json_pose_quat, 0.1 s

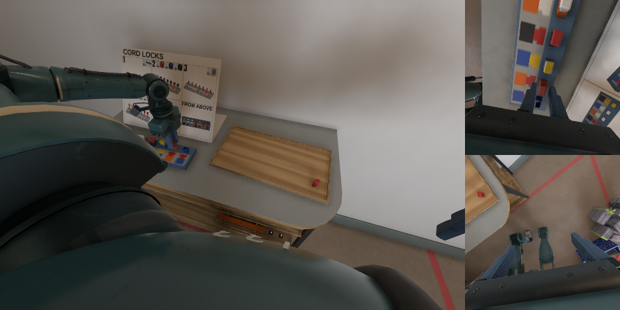R 343 -176 1032, 0 0 -100, 0 -100 0, 110. L 318 517 824, 0 -1 -100, 92 40 -1, 24. Base. Head 40 48. Camera 90 50 1281, 52 43 -74, 64 -77 0
{"right": {"position": [0.343, -0.176, 1.032], "rotation": [0.000, 1.000, 0.000, 0.000], "gripper": 0.110}, "left": {"position": [0.318, 0.517, 0.824], "rotation": [0.001, 0.548, 0.836, -0.006], "gripper": 0.024}, "base": [0.000, 0.000, 0.000], "head": [0.690, 0.837]}

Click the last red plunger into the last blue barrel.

{"left": {"position": [0.319, 0.516, 0.836]}}
